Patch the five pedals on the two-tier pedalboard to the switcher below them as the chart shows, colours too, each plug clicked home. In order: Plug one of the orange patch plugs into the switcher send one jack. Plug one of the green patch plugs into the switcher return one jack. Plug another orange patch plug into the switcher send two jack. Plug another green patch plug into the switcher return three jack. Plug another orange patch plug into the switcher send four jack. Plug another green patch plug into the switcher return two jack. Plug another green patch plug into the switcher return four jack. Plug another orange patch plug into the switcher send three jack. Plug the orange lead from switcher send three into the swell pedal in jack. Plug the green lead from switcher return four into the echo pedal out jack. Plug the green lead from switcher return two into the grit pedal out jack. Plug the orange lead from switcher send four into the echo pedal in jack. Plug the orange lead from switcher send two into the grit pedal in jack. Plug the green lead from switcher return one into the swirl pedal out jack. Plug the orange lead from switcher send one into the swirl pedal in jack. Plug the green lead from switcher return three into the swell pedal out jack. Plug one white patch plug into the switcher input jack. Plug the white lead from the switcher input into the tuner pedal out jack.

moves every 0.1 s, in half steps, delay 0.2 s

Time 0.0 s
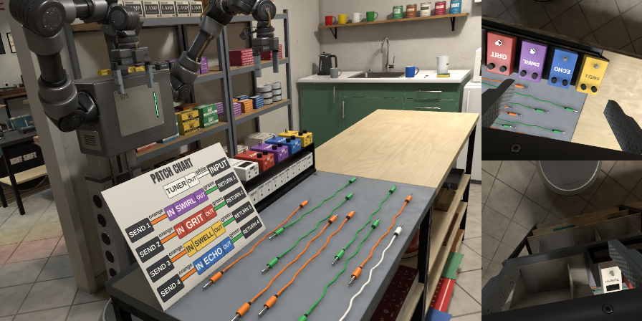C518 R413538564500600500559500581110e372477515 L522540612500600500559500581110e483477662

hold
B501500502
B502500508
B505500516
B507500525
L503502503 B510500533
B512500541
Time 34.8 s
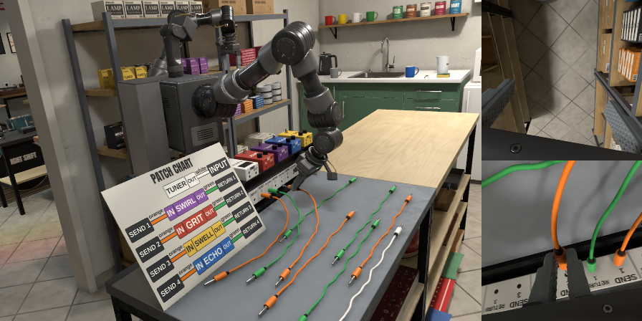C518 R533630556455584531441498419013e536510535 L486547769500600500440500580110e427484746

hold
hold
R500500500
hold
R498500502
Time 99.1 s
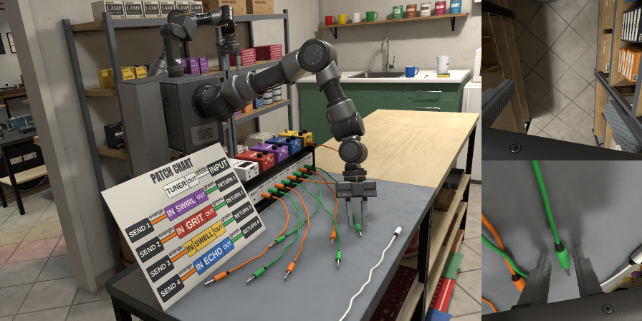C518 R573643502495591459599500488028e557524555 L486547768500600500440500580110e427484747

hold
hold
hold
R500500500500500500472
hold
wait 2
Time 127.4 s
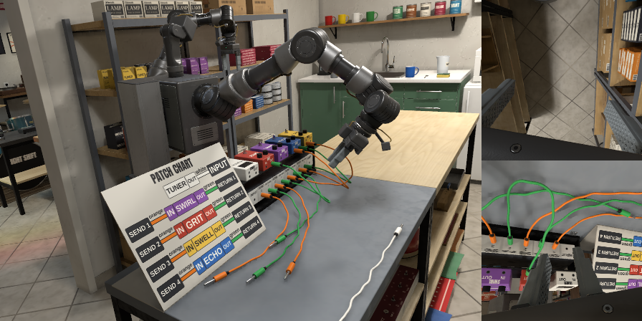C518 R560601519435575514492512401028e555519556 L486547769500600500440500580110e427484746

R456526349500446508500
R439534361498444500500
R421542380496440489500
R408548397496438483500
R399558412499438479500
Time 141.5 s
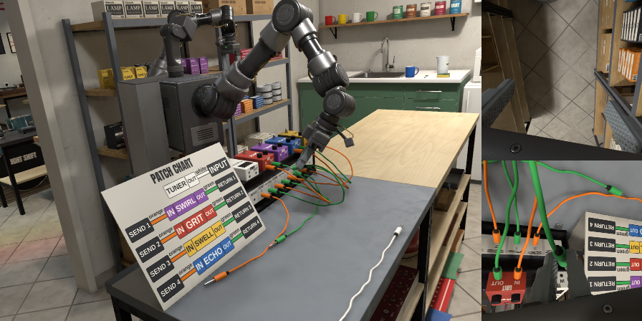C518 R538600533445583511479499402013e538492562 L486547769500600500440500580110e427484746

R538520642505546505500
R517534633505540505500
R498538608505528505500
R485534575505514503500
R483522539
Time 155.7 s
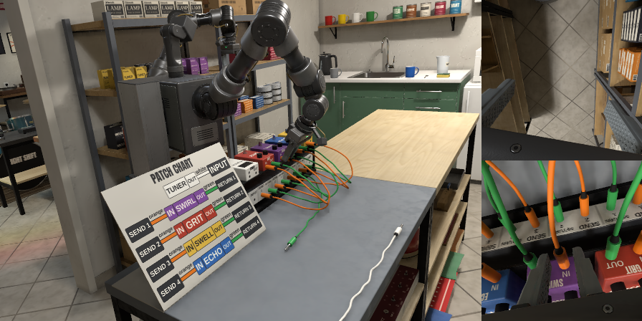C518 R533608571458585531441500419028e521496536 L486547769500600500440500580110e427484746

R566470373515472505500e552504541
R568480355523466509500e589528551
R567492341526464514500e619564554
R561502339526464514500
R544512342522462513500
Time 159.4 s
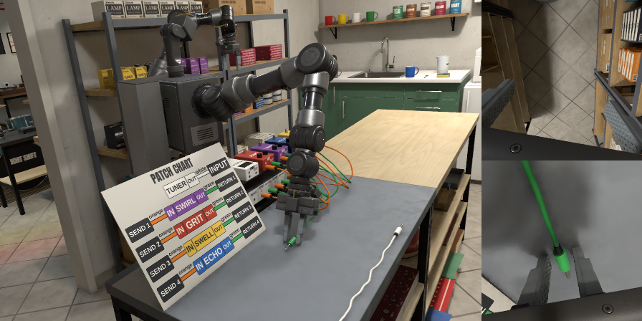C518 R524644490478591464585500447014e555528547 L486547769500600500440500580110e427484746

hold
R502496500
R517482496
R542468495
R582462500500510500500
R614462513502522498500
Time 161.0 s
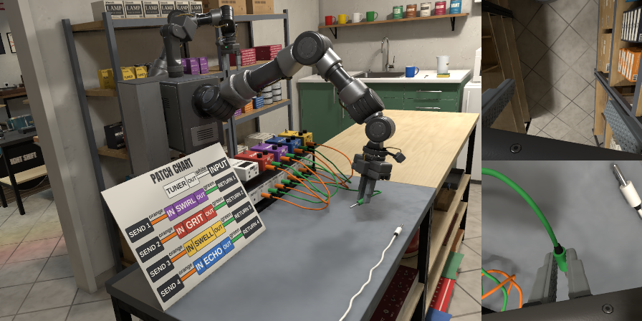C518 R585625518479598497533504406013e553517553 L486547769500600500440500580110e427484746

R567454622502544492500
R549454626500542498500
R531454634499540504500
R516456637500538508500
R497458639501538513500
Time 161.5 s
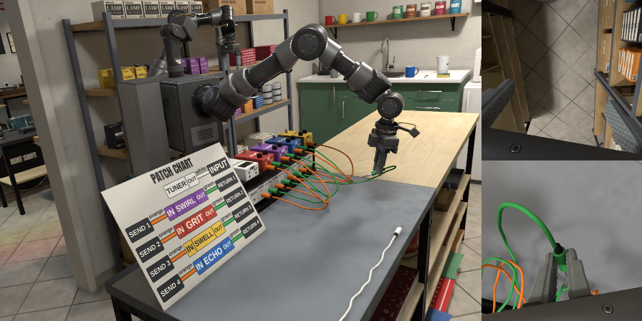C518 R602614548486599506495505400013e552510562 L486547769500600500440500580110e427484746

R479462637503536515500
R461468637504536517500
R445476633504534519500
R432488630506534520500
R423500622508534518500
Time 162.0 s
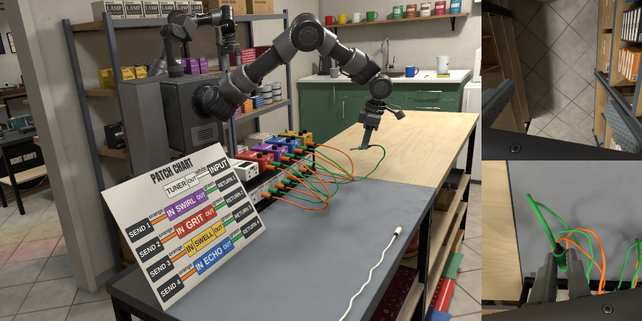C518 R597605583477596512462503407013e551503570 L486547769500600500440500580110e427484746

R416516608509530516500
R416526592507522514500
R432528565506512510500
R456524541505504507500
R479514520
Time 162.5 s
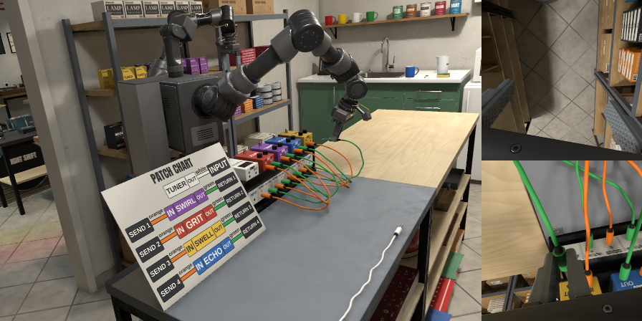C518 R577607611468592523441500419013e550505565 L486547769500600500440500580110e427484746

R492506506
hold
R498500498
hold
hold
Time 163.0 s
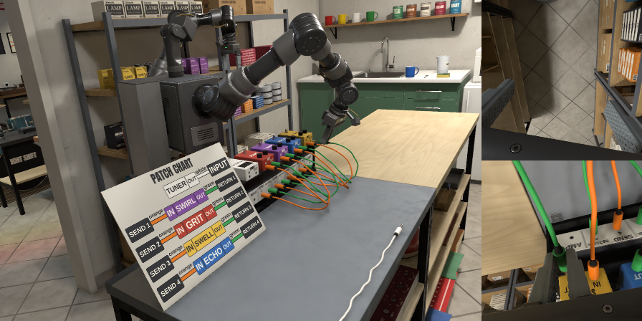C518 R573610614466591525440499420013e551507564 L486547769500600500440500580110e427484746

R497500503500500498500
R492498508499500496500
R485498511
R483498513
R478500516
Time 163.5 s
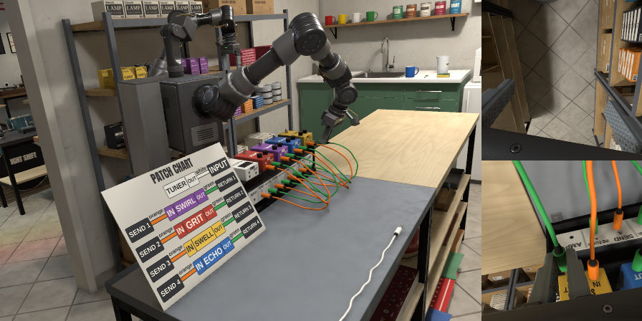C518 R572610615467591525440500420013e550506564 L486547769500600500440500580110e427484746

R472500522
R468500525
R467500527
R470500524e503506497
R478500517e506512491
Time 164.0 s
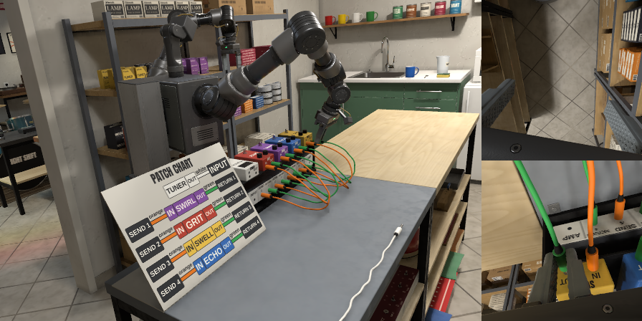C518 R567610619468592524440500420013e550505564 L486547768500600500440500580110e427484746

R483500513
R485500511
R492500506
R500500500e505516489
R500500498e505516487
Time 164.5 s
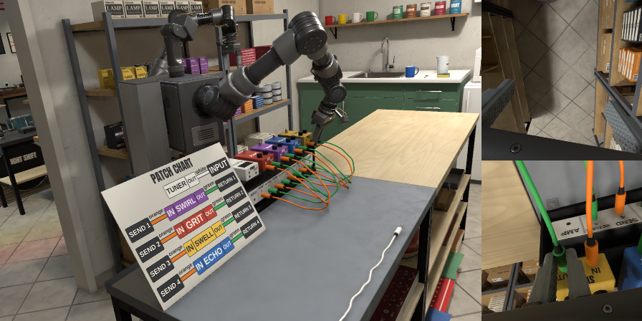C518 R565610620469592524440500420013e550506563 L487547768500600500440500580110e427484746

hold
hold
hold
hold
R500500500500500500515 L500500500
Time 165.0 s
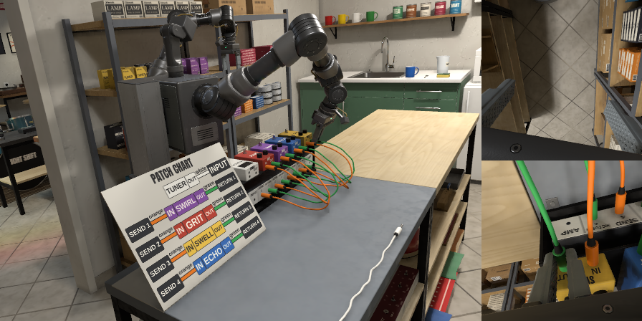C518 R565610620467591524440500420013e551507562 L486547769500600500440500580110e427484746

hold
L500500500
hold
hold
hold
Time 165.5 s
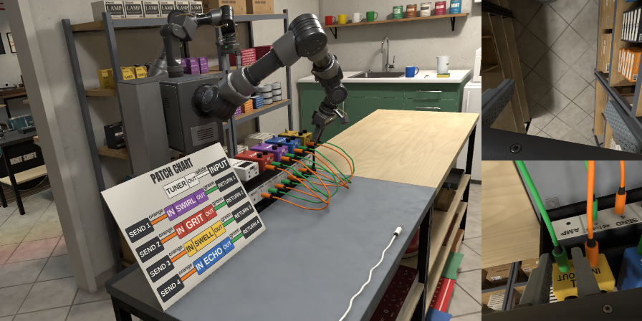C518 R565610620467591524440500420028e551507562 L486547769500600500440500580110e427484746

R500498500
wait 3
R514488485
R529474463
R541464427504512501500
R546464398508528502500
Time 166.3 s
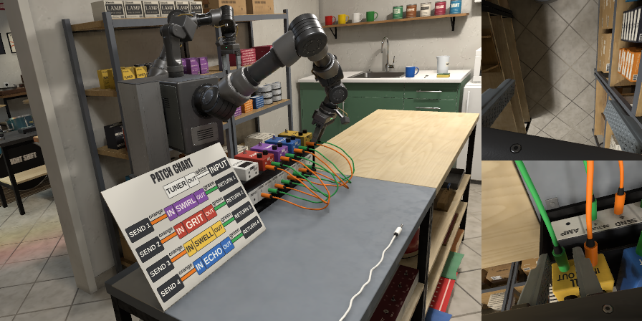C518 R567608618468591525440500420028e550506560 L486547769500600500440500580110e427484746

R544470379514544503500
R539480372520556502500e430542367
R533490372524564501500e416540374
R531494374527566500500e408526397
R530496376526564496500e405524411
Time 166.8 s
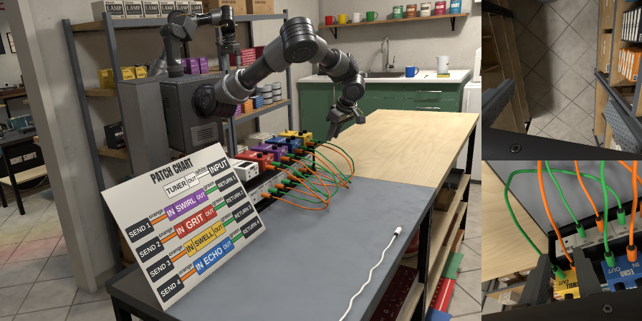C518 R578601591478587544417507444028e535513531 L486547769500600500440500580110e427484746

R529500373523564491500e406532419
R527508371519560490500
R524512366516556491500
R523518364510550494500
R521522361504546499500
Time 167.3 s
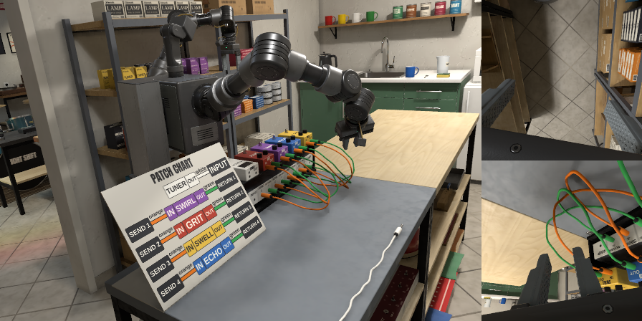C518 R587601559513575565402519498028e512521511 L486547769500600500440500580110e427484746

R516528364499538504500
R514532364496530507500
R512540363495526513500
R512546367492522517500
R511558371491518521500
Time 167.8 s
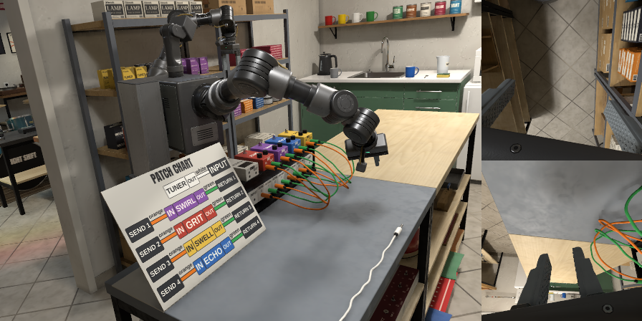C518 R592607524533574558407517532028e509530507 L486547769500600500440500580110e427484746

R509568377491516521500
R509582395494518519500
R509592416494520517500
R509580451495520513500
R507558479496518509500
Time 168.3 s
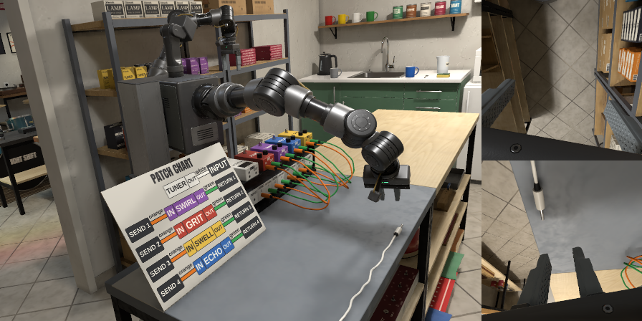C518 R595624494530582549412504547028e525549510 L486547769500600500440500580110e427484746

R503530497497512505500
hold
hold
hold
R500502500
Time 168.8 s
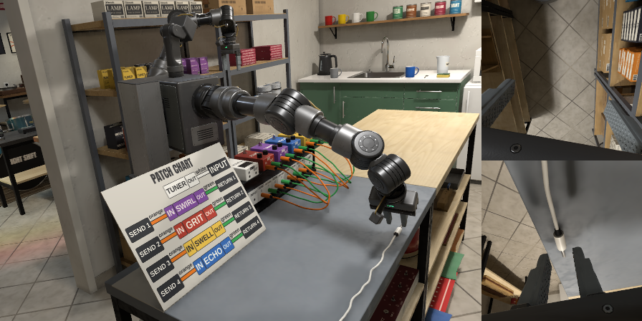C518 R596634489530585544417500556028e527555511 L486547769500600500440500580110e427484746

R502512502502502500500
R505530505502508500500
R510542510500510500500
R511540513
R508530510
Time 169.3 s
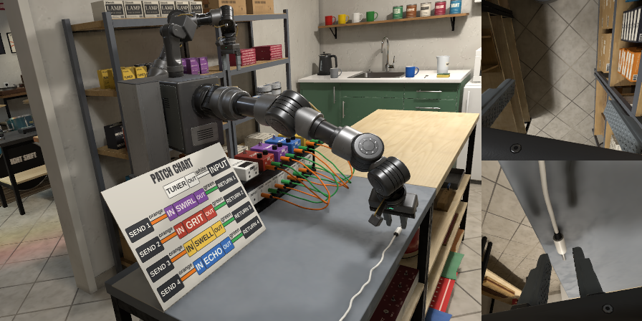C518 R597638490531585544419499558028e528558511 L486547769500600500440500580110e427484746

R505516505
R502506502
hold
hold
hold
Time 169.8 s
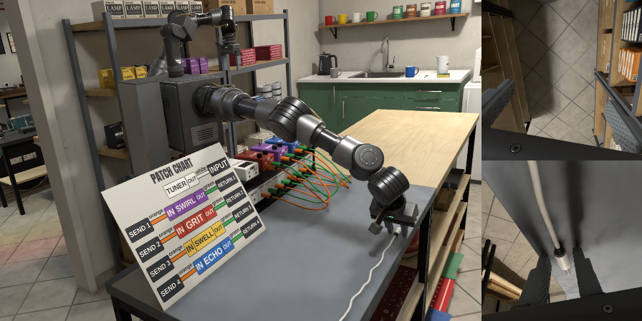C518 R598643492532585543420500560028e528560512 L486547769500600500440500580110e427484746

R500500500500500500472
hold
hold
hold
hold
hold
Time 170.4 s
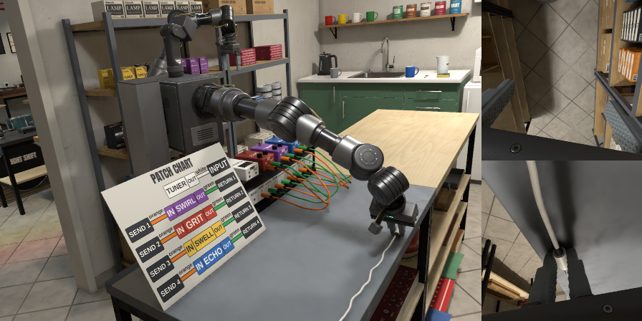C518 R599643492532585543420500560013e528560512 L486547769500600500440500580110e427484746

R496492501
R492472500
R472452496500494500500
R438438494500480500500
R406440497500464498500
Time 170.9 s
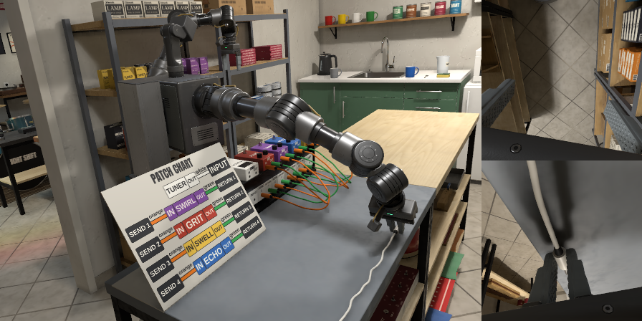C518 R595637491530585543418500557013e526556510 L486547769500600500440500580110e427484746

R387452501502450498500
R379468509502442498500
R375482517502438500500
R377488526502438500500
R377492536502438500500
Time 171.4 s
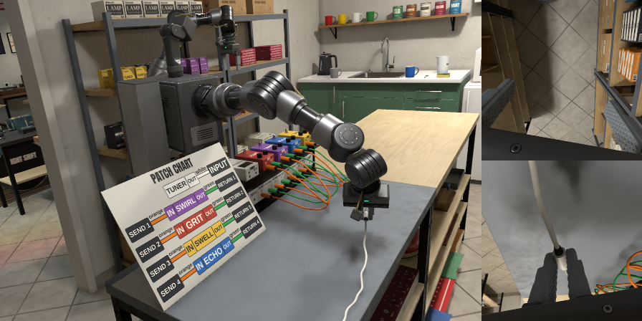C518 R569628492512585552402501521013e515539506 L486547769500600500440500580110e427484746

R379494544502436498500
R383498556500436500500
R391500564500438500500
R398502571500438502500e553436557
R405506577502438502500
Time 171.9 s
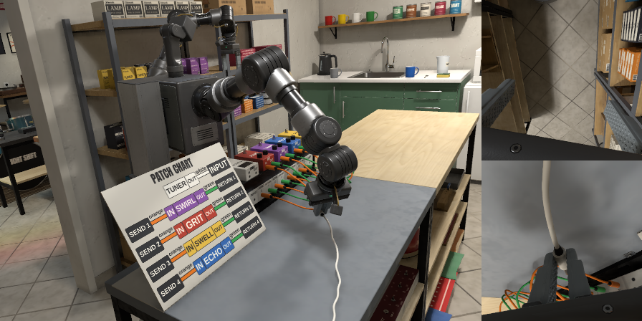C518 R540627503484585551406502467013e515521513 L486547769500600500440500580110e427484746

R412510583500438502500
R421512585500442502500
R428514582500450502500
R440514573500464502500
R459512552
